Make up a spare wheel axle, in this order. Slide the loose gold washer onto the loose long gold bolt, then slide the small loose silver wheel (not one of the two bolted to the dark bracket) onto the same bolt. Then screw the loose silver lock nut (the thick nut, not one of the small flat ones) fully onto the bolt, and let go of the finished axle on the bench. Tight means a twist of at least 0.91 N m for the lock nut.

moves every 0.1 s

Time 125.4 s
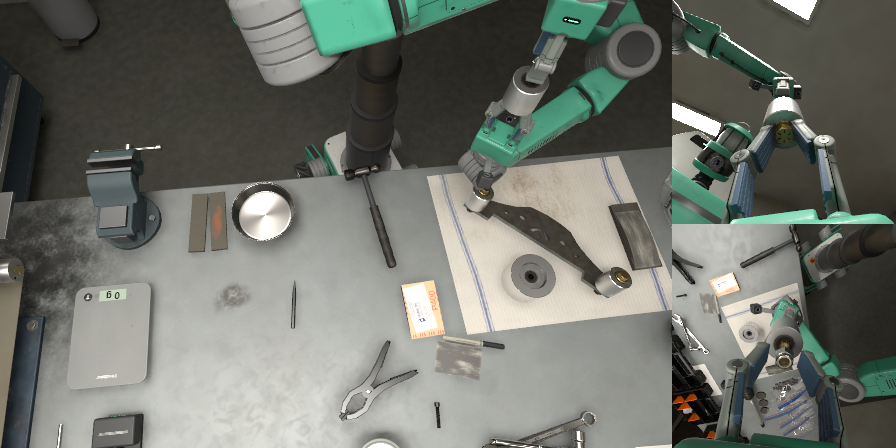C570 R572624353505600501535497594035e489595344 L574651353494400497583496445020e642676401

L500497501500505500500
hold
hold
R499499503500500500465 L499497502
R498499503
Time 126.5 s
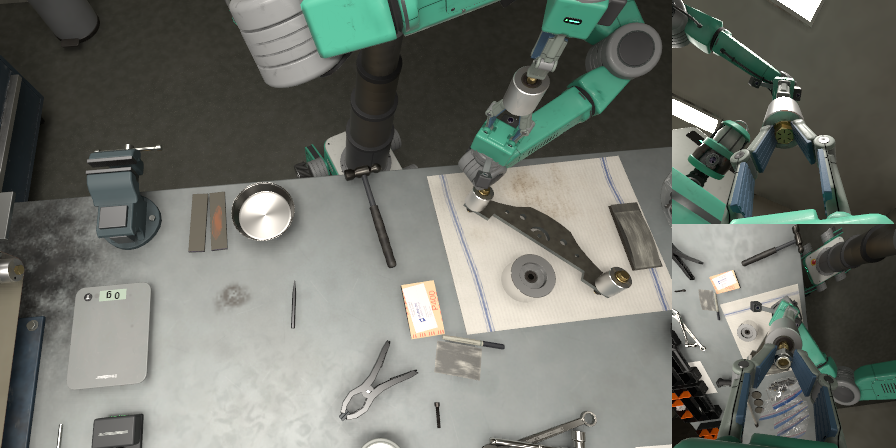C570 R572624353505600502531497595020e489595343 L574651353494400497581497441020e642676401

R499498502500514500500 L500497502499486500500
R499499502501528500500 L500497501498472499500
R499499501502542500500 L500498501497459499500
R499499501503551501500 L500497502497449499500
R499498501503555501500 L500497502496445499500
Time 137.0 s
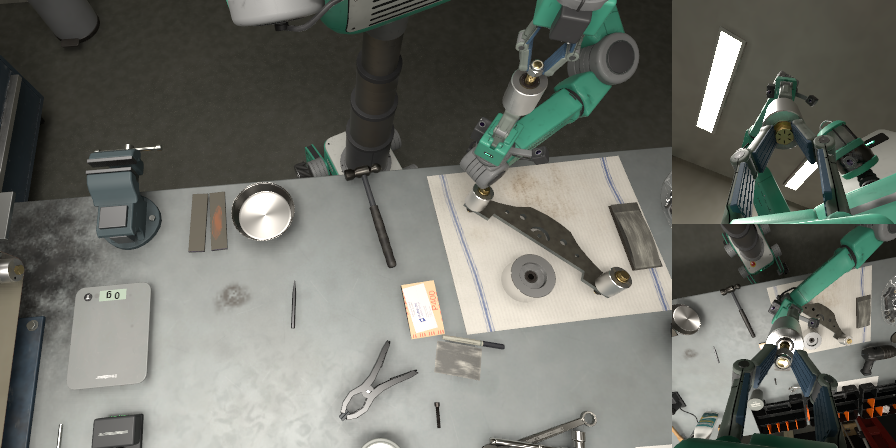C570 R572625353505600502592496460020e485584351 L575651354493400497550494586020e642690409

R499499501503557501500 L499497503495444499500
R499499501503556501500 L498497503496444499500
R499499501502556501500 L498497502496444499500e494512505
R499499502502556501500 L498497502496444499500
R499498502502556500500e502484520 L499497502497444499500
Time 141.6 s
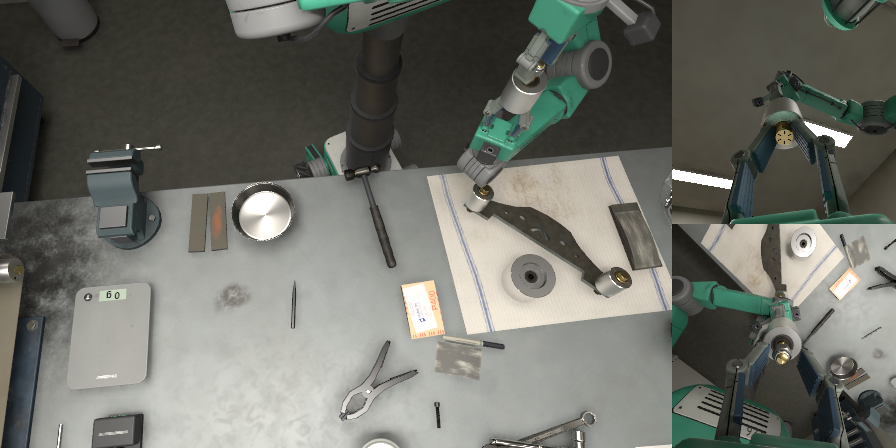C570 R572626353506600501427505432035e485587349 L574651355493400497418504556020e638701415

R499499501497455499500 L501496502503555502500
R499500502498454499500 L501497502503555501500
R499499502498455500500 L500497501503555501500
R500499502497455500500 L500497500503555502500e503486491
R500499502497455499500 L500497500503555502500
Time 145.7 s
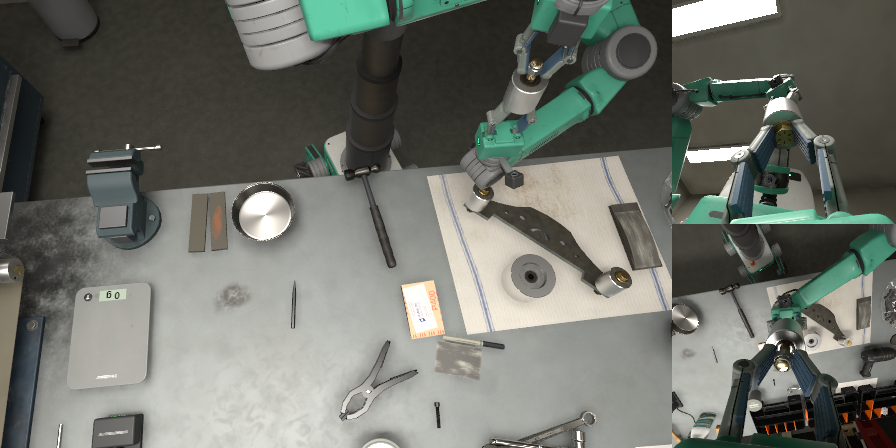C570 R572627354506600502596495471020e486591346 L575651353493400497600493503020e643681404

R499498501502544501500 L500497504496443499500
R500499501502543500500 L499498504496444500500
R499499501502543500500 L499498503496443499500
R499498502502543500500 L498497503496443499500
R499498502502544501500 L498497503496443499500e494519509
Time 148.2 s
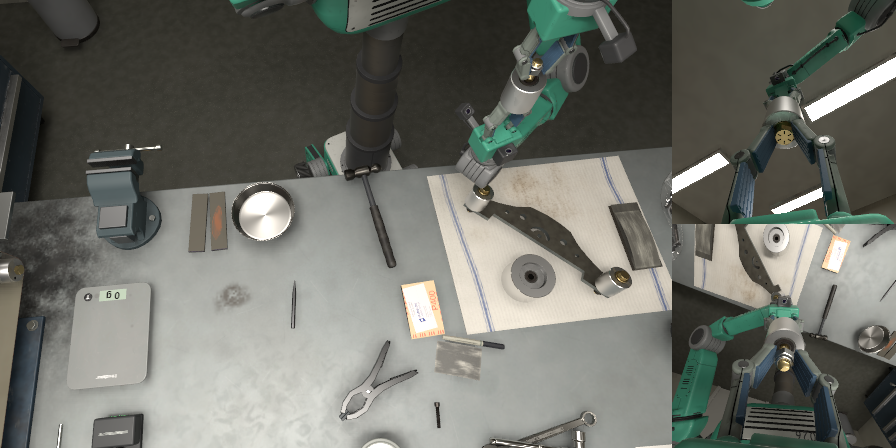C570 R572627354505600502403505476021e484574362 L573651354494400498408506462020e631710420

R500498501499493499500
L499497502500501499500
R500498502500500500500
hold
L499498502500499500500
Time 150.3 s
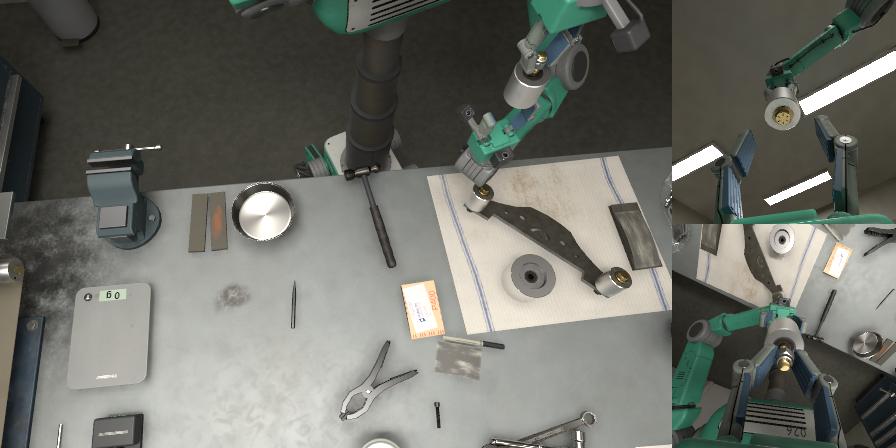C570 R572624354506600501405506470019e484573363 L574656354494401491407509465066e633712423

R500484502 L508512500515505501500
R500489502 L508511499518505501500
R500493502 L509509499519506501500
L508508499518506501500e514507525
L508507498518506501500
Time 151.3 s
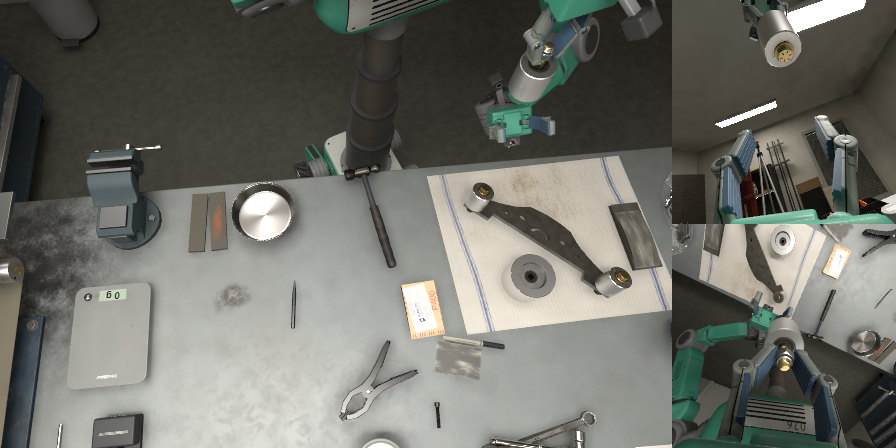C570 R572620354506600501405506470019e485573364 L584666351488428431402520496066e647717448

L508504501519506501500
L507504501518506501500
L507504501518505501500
L507504501518505501500
L507504502519506501500
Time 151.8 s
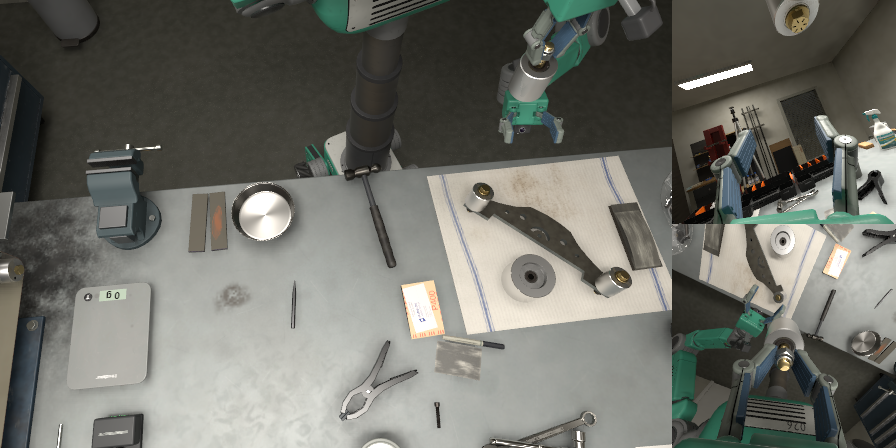C570 R572620354506600501405506470019e485573363 L588669351481454413402517513066e654715457

L507504501519506501500
L507505501519506500500
L507505500519505500500
L506505500519505501500
L505504500518506501500e529455492
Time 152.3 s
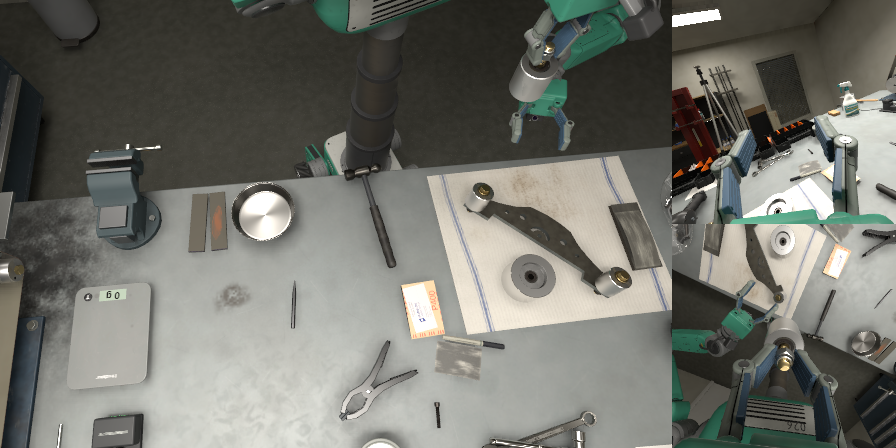C570 R572620354505600501405506470019e485573364 L593672351472485405404509527066e671697455

L505504500517506501500e527450491
L504503500515505500500e526444489
L503502500512503500500e523437486
L503501500509502500500e518434485
L502500500508502500500e512442488
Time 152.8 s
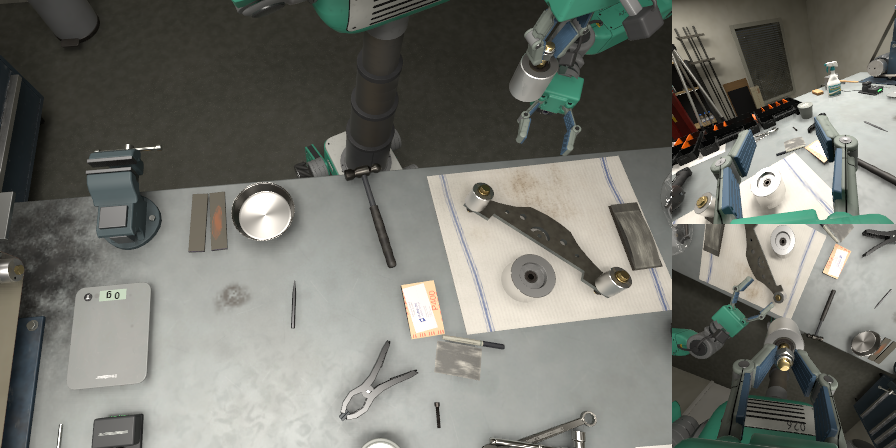C570 R572620354505600501405506470019e485573363 L596674351465506406406502535066e683668449

L501500501506502500500e507455492
L500499501
hold
L498498501501500500500
hold
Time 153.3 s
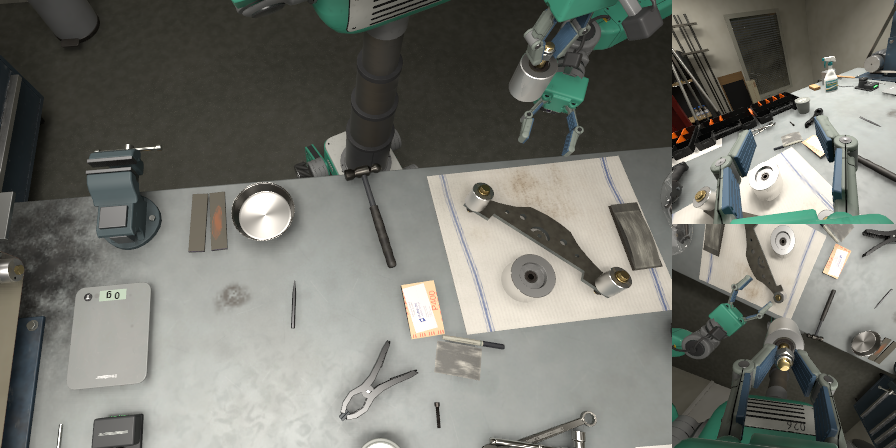C570 R572620354506600501405506470019e484573363 L596675351464510407407500536066e685656447

hold
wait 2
R497498500 L498499500
L497500500
hold
R497497501
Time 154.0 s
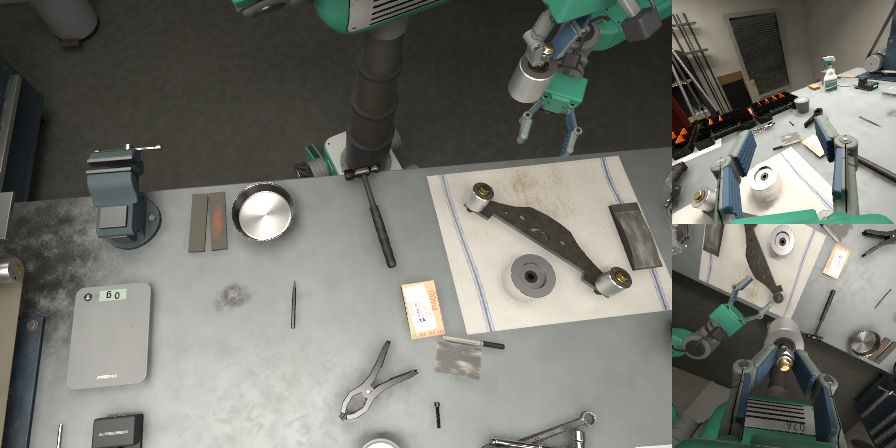C570 R572620353506600501405506470019e484573363 L596675351464510407407500536066e685656446

hold
hold
B500499498
B500496489
L498498500 B501492475
B501487460
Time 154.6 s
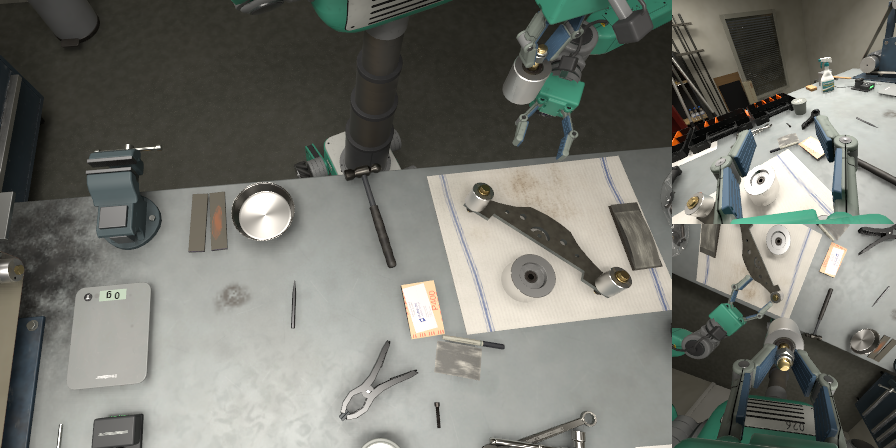C570 R568620352505600501404505473019e479573364 L592675348461509408408499539066e683656440

B501482446
B501478436
L493498500500500499500 B501476429
B501475426
B501476426
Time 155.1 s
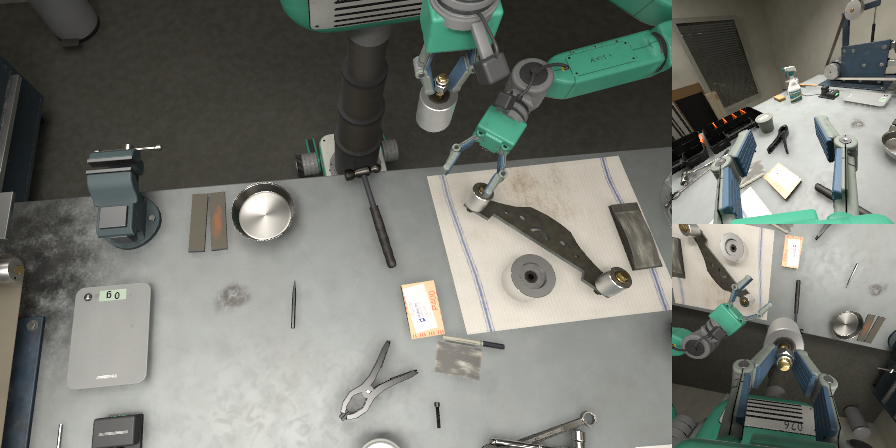C570 R532620341506600500400506496019e449573374 L554675332441510420420500560066e665656399

B500477430
B500480437
B501483447
B501488459
B500492474
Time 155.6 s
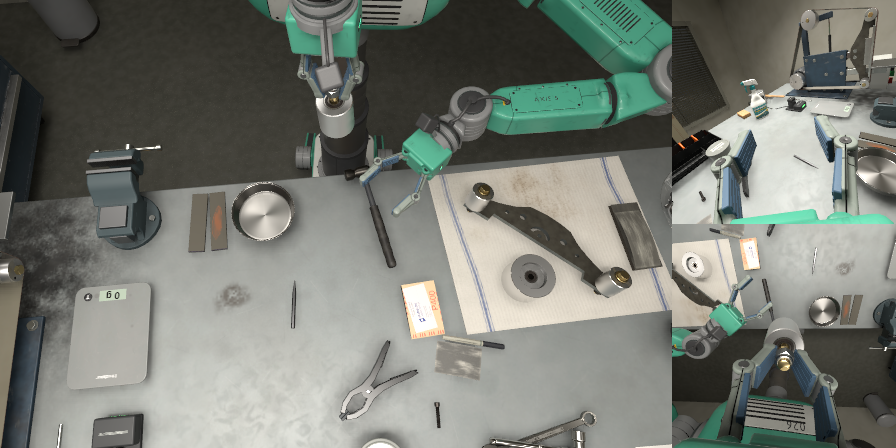C570 R499620340506600499402506517019e427573389 L519675326425510434434500575066e644656369

hold
L504498502 B500499498
B500499499
B500499498
B500499497
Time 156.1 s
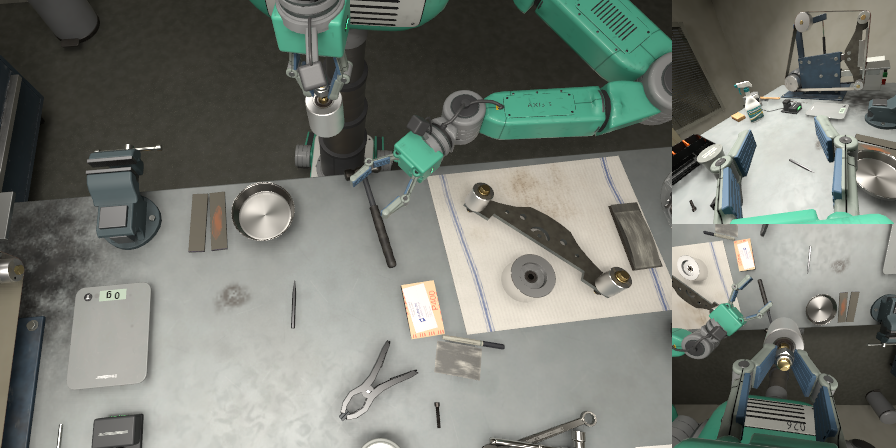C570 R497620340505600498402505519019e425573391 L517675326424510436436500577066e641656366

B500498496
B501497494
B501497493
B500498492
B500498492
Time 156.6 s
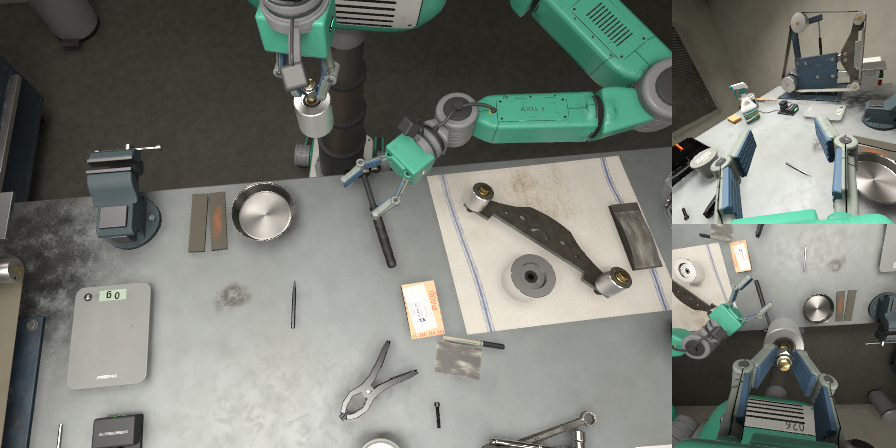C570 R493620340506600498403506522019e422573393 L512675326422510438438500578066e637656363

B500497491
B500496489
B500496488
B501496488
B501496487
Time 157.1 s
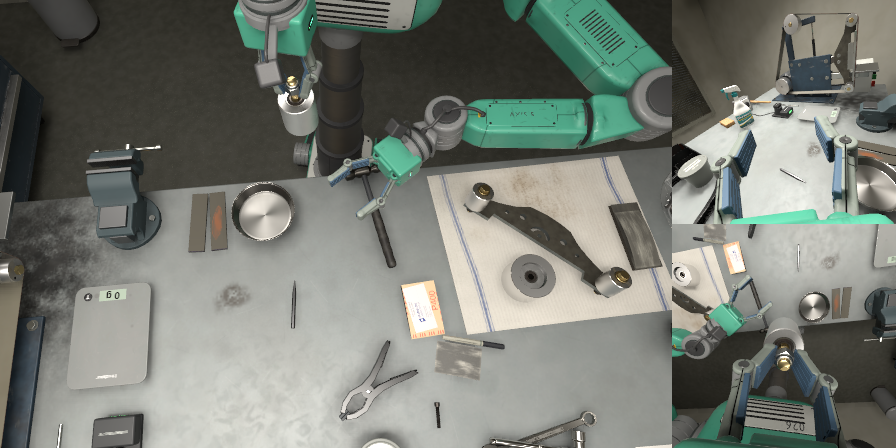C570 R487620341505600498403506525019e418573397 L506675326420510441441500581066e632656358

B500496486
B500495485
B500495485
B501495484
B501495483
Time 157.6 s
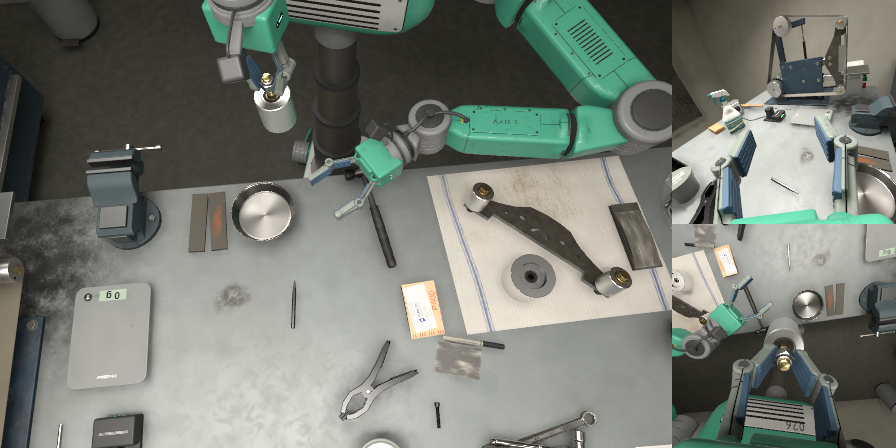C570 R479620343505600498405506531019e413573402 L497675326417510445445500584066e625656351

B500494483
B500494483
B501494483
B501494482
B500494482
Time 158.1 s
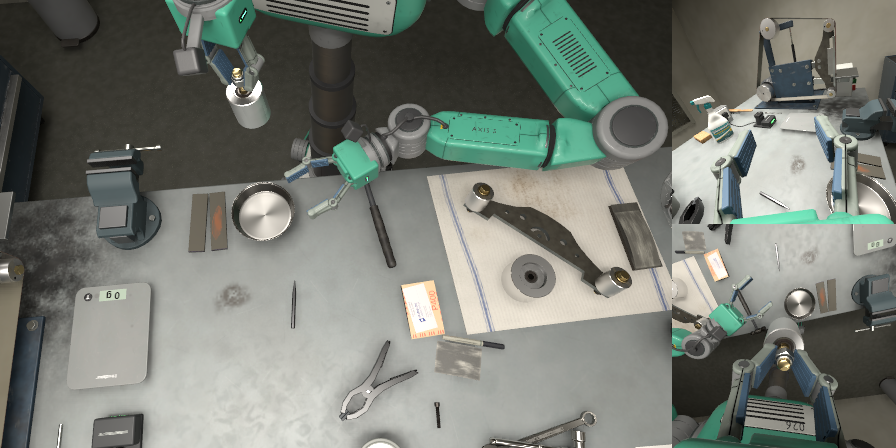C570 R470620345505600497407506537019e408573408 L486675327413510451451500587066e615656344

B500494482
B500494481
B501494481
B501494481
B501494482
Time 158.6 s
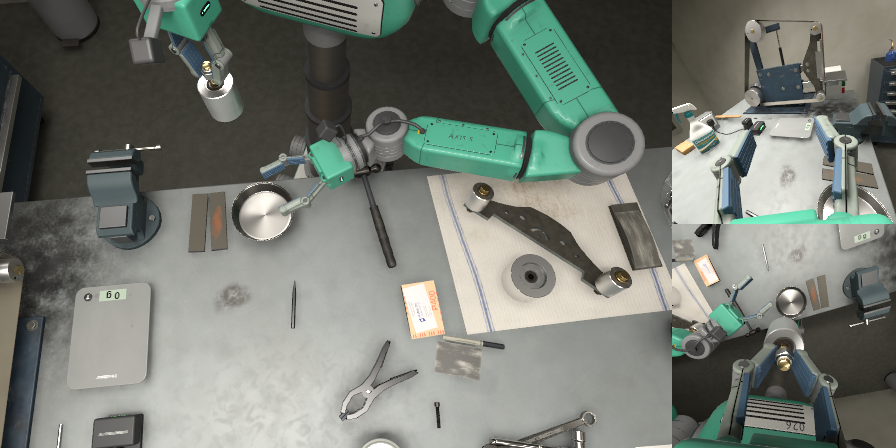C570 R460620348505600497410506543019e402573415 L475675329410510457457500590066e605656337

B500494482
B500494482
B500494482
B501494482
B501494483
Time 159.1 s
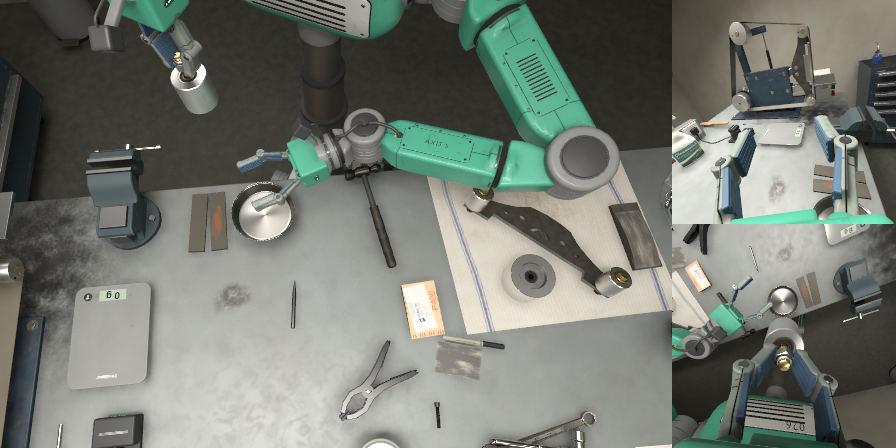C570 R450620351505600497413506549019e397573422 L464675332408510463463500593066e595656331

B500495483
B500495483
B500495484
B501495485
B501495486
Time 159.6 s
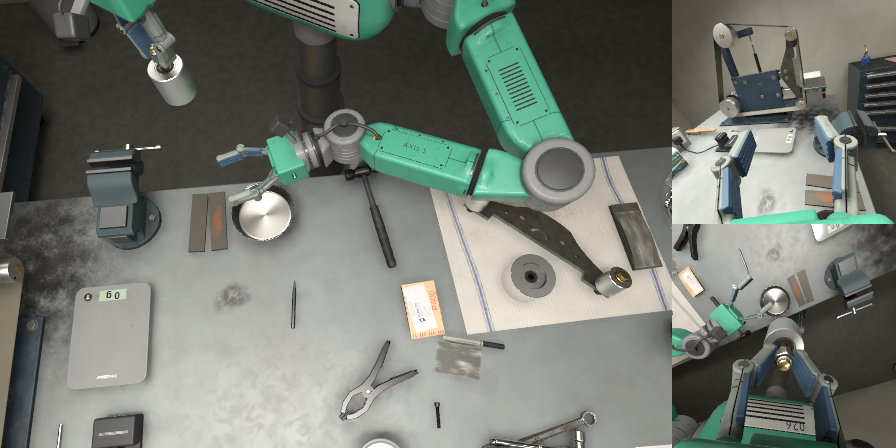C570 R442620355505600496416506554019e394573429 L455675335406510469468500595066e585656326

B500495486
B500495487
B500496488
B501496489
B500497489
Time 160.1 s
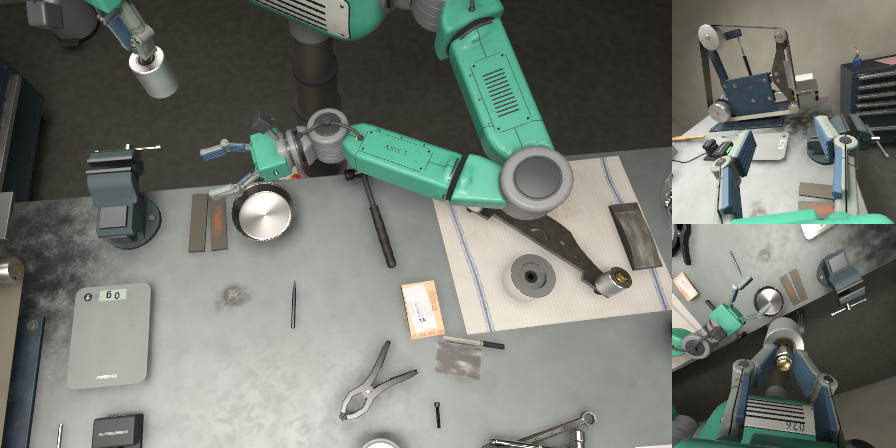C570 R435620358504600496419506558019e390573434 L447675337404510473473500596066e577656323

B500497490
B500497491
B501497493
B500498493
B500499494
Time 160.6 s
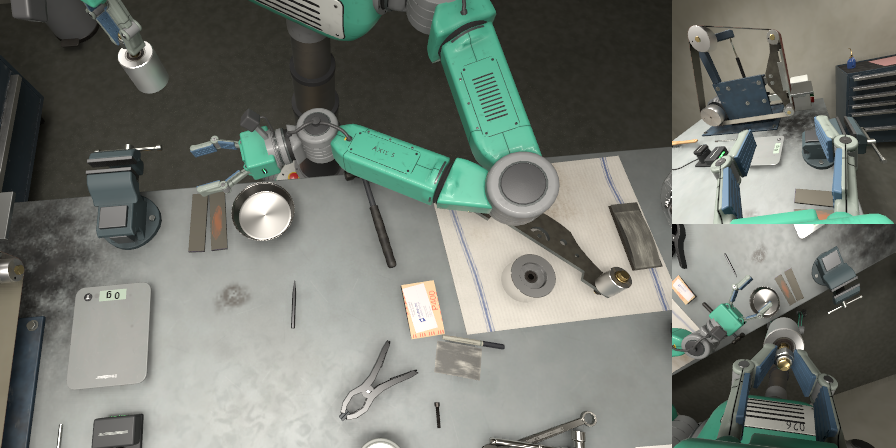C570 R431620360504600496421506560019e389573438 L442675339403510476476500597066e572656321

B500499495
B500499497
B500499498
hold
B500499496
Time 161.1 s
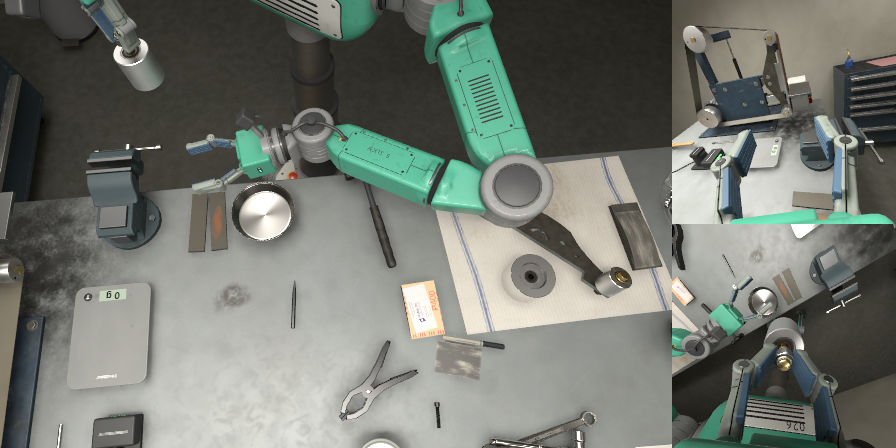C570 R430620361504600496421506561019e388573439 L441675340403510477477500597066e570656320

B500495485
B501489468
B501483452
B501480442
B501479440
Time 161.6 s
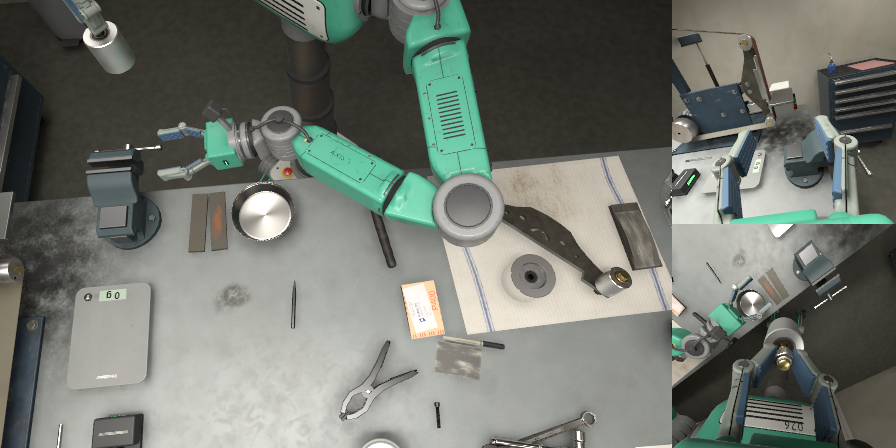C570 R418620369503600496428505569019e381573456 L426675347401510488488499599066e546656313

B501482445
B501487458
B500494477
hold
hold
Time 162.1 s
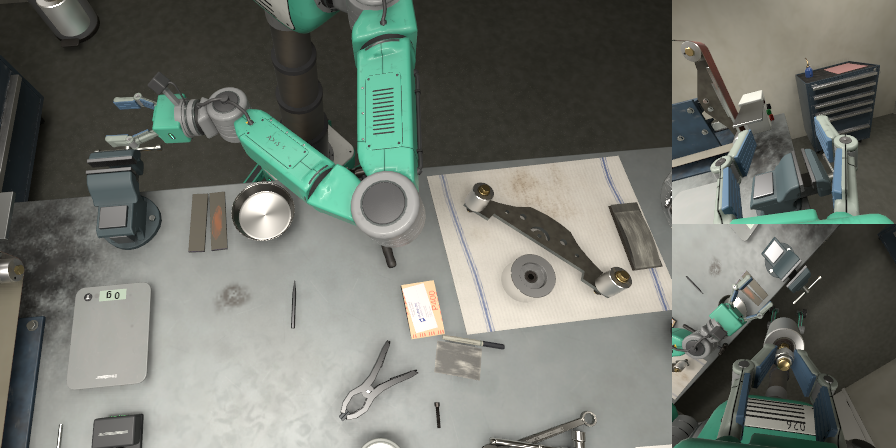C570 R397620388504600495439507579019e379573471 L403675364401510502502500600066e525656310

hold
hold
hold
hold
hold
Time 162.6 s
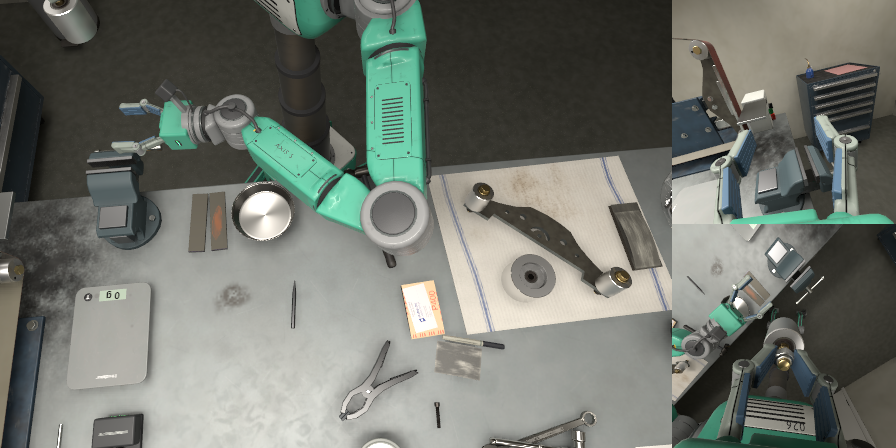C570 R400620384503600495439505579019e379573471 L405675361401510502502500600066e525656310

hold
hold
hold
R499504499500502500500 L497508501500502499500e495497500
R496512498500504500500 L491517502500504498500e490496499
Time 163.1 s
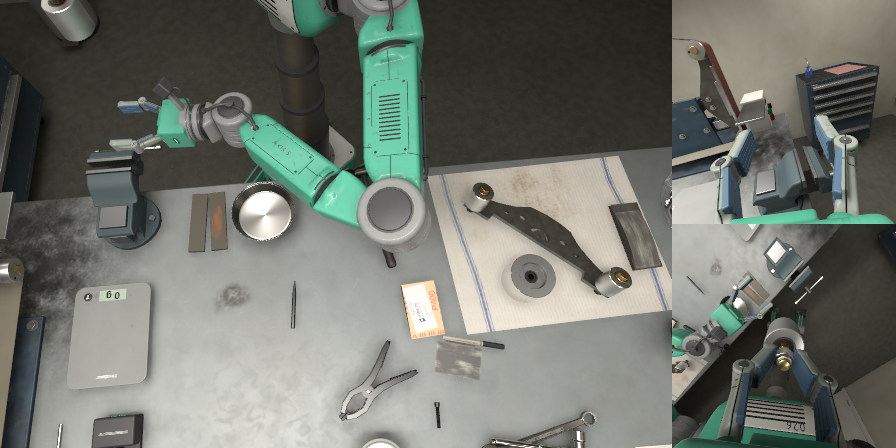C570 R399620385503600495439506579019e379573471 L405675362401510502502500600066e524656310

R492522495501506500500 L485526503499505496500e483495499
R489530493501508500500 L483531503499506495500e479494500
R486539491501511500500 L484530503500505496500e479494500
R485544489501512501500 L487526503500505496500e482497501
R485547488501513501500 L491519503499504497500e486498501
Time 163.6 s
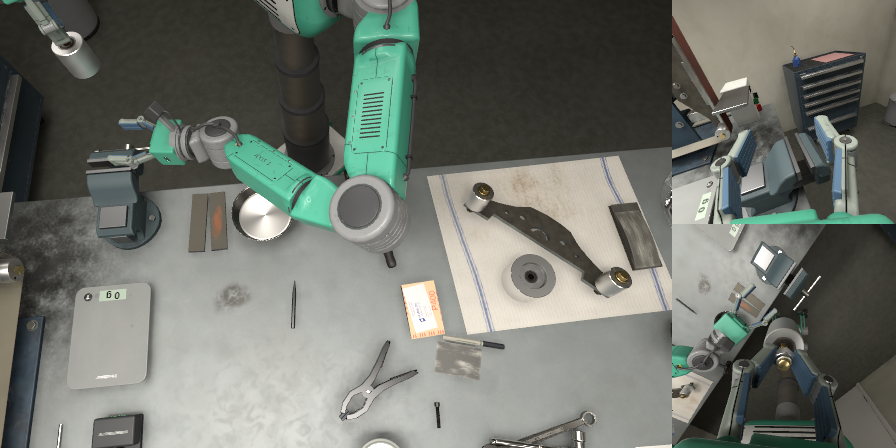C570 R394636381502600497452504588019e376578465 L397690362402516512512500599066e515654310

R486547488501513501500 L494513502499503497500
R485548488501513500500 L497507502
R485547488501513500500
R485548488501513501500
R485546488500513501500
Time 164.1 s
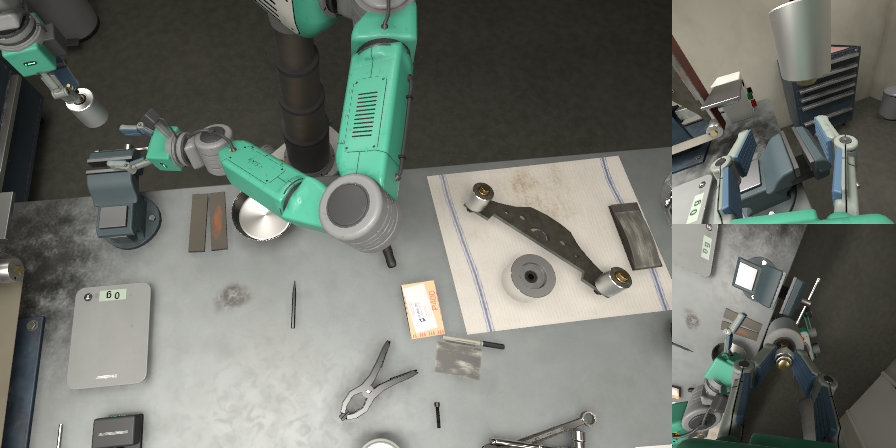C570 R385666372501600500476500597019e373588454 L394696363403520515515500599067e512653311

R486542489500512501500
R488537490501510500500
R490531492501508500500
R492525494500507501500
R494518497500506501500
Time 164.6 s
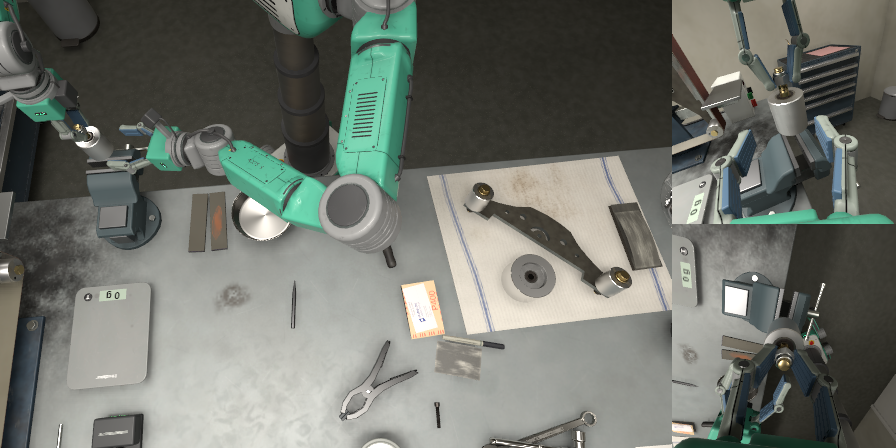C570 R379685367501600502492499600019e372599445 L394696363403520515515500599066e512653311

R496511499500504500500
R498505500500502500500
hold
hold
hold
hold
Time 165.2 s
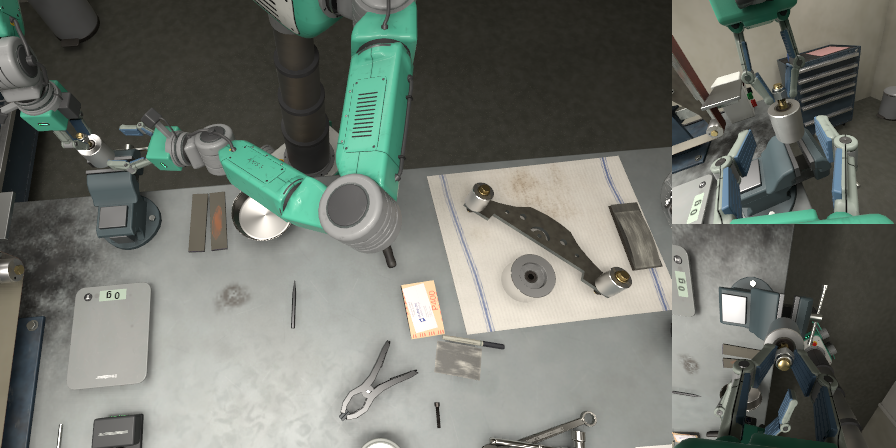C570 R377690365500600502498498600019e372602443 L395696363403520515515500599066e512653311

hold
R499496502
hold
hold
hold
R500503503499500502500
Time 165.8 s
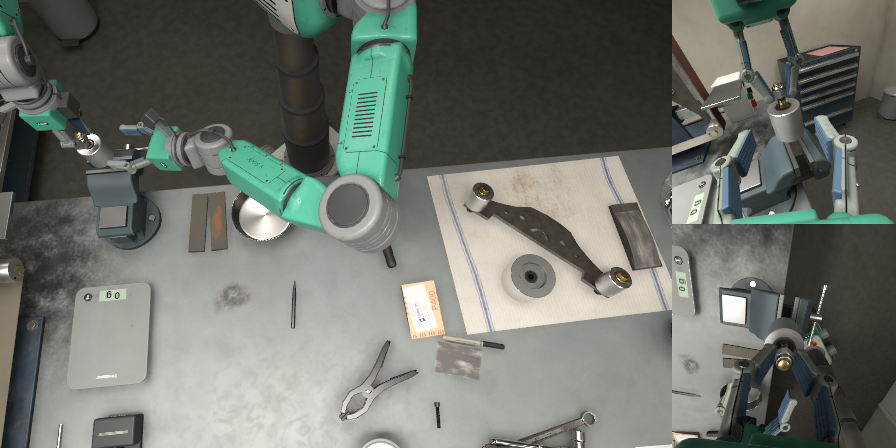C570 R377690365500600502498498600019e372602443 L395696363403520515515500599066e512653311

R500509504499499503500
R500511505499499503500
R499508504499499503500
R499503504
hold
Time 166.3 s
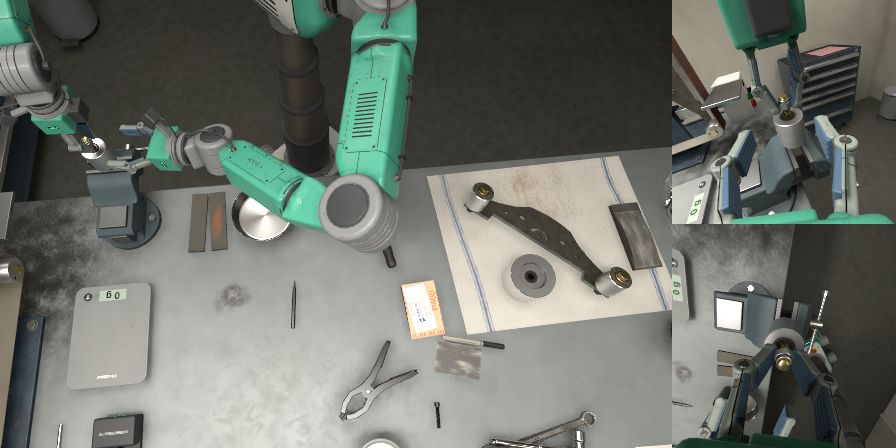C570 R377696366496600500496499600019e373602442 L395696363403520515515500599066e512653311

hold
hold
R499497501500500498500
R497497501501500497500
R497497501501500497500
hold
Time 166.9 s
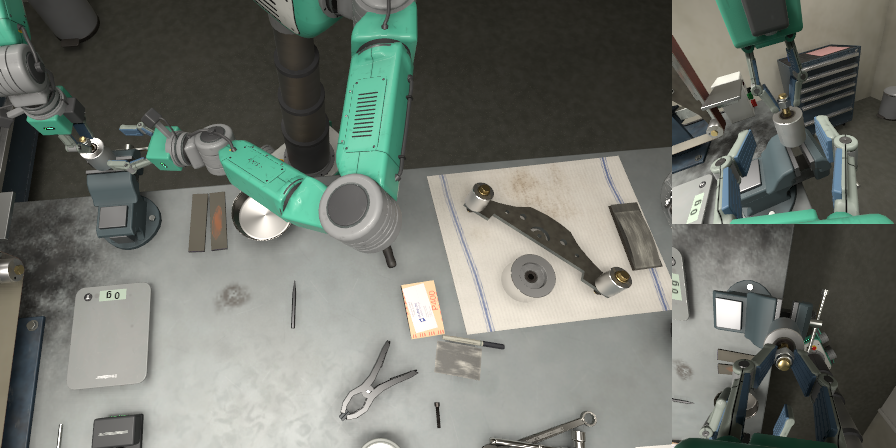C570 R376696366499600502496498600019e371604443 L395696363403520515515500599066e512653311

R501499502
R501501502
R501503502
R500502502
hold
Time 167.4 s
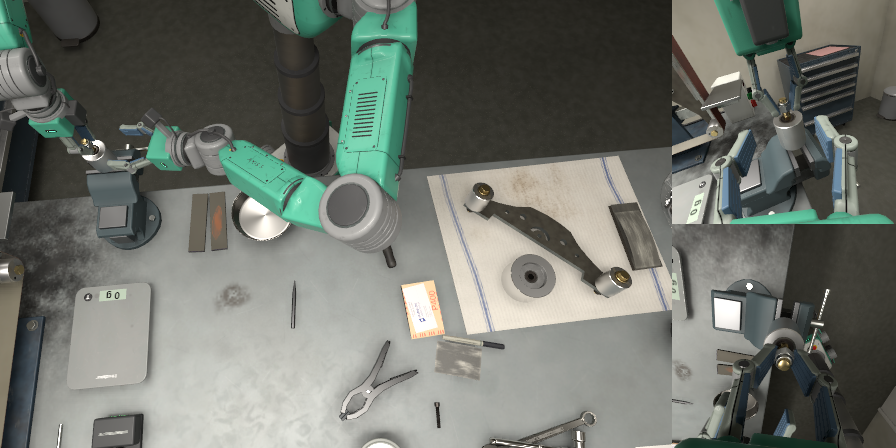C570 R376697366499600502496498600019e371605442 L395696363403520515515500599066e512653311

hold
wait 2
R501499502
hold
hold
R500499502500498500500
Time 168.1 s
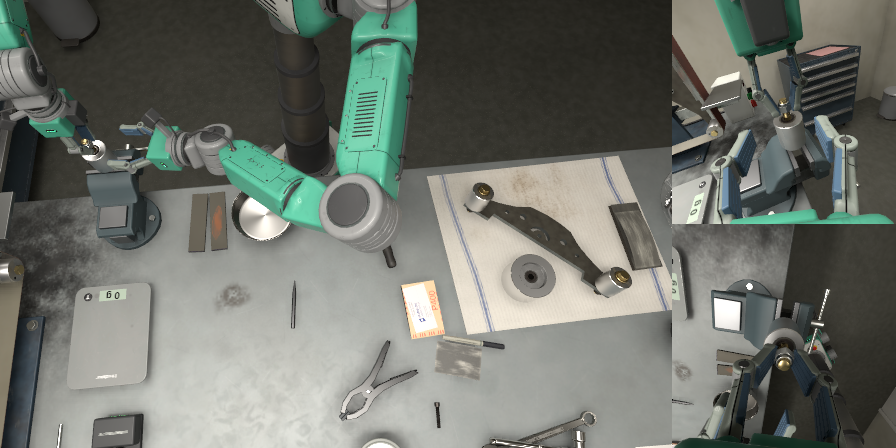C570 R376697366499600501496499600019e371605442 L395696363403520515515500599066e512653311

R500499502500496500500
R500499502500494500500
R500499502500495500500
R500499502500500500500
R500499502500505500500
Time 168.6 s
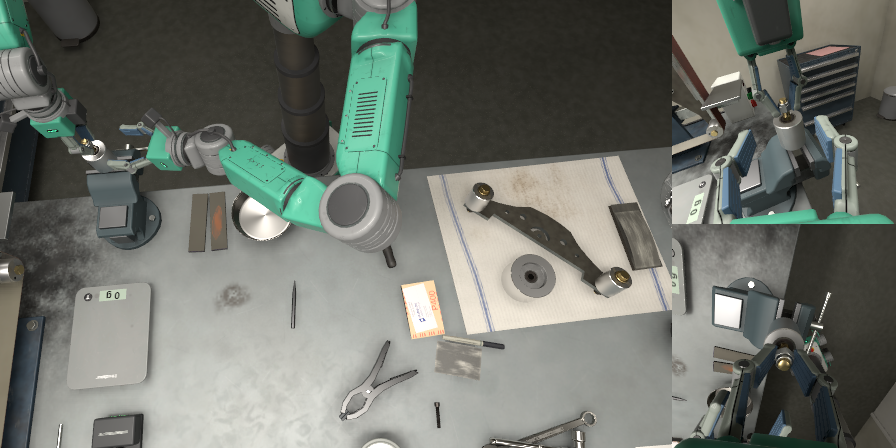C570 R376697366499600501491499600019e371605442 L395696363403520515515500599066e512653311

R500499502500507500500
R500499502500508500500
R500499502500508500500
R500499502500507500500
R500499502500502500500
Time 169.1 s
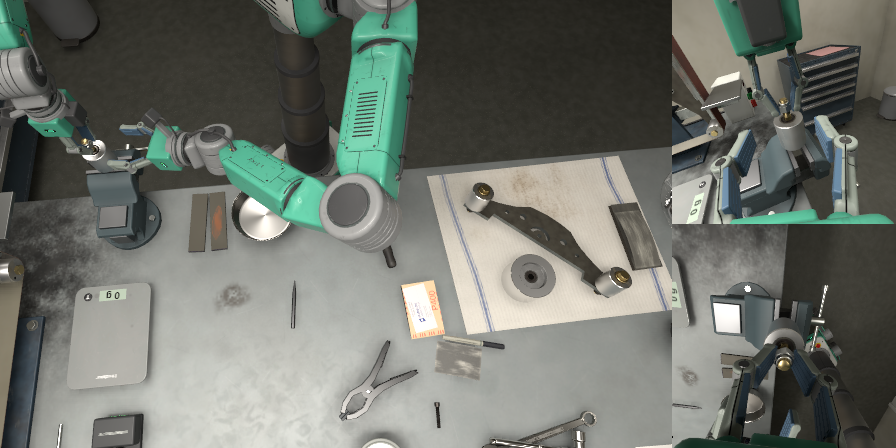C570 R376697366499600501504499600019e371605442 L395696363403520515515500599066e512653311

R500499502500497500500
R500499502500495500500
R500499502500495500500
R500499502500496500500
hold
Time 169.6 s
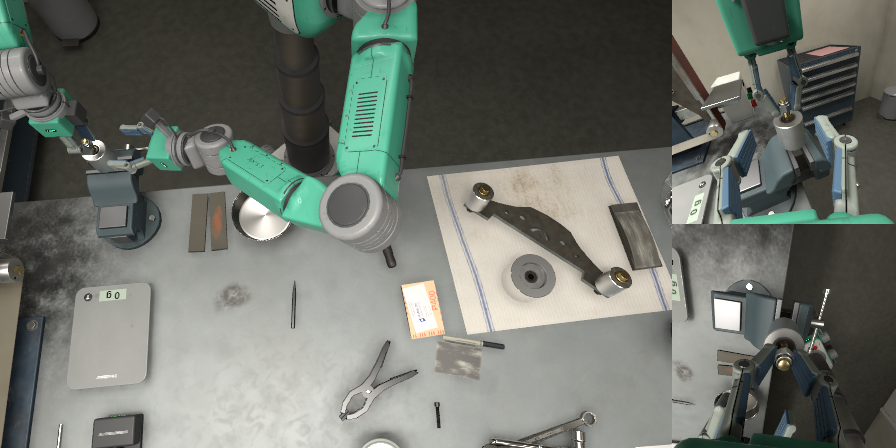C570 R376697366499600501497499600019e371605442 L395696363403520515515500599066e512653311

hold
R501496502
R501493502e504499497
R500492501
R500492500
hold
